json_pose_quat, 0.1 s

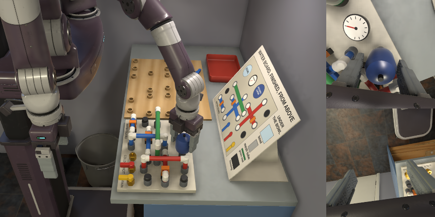R 94 -381 247, 0 0 -100, 0 100 0, 94. L 420 -167 85, 0 0 -100, 76 -65 0, 62. Base. Camera 322 -905 828, 3 77 -63, 100 -1 4
{"right": {"position": [0.094, -0.381, 0.247], "rotation": [0.001, 0.000, -1.000, -0.001], "gripper": 0.094}, "left": {"position": [0.420, -0.167, 0.085], "rotation": [0.001, -0.907, -0.421, -0.001], "gripper": 0.062}, "base": [0.000, 0.000, 0.000]}

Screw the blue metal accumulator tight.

{"left": {"rotation": [0.002, -0.786, -0.618, -0.001]}}
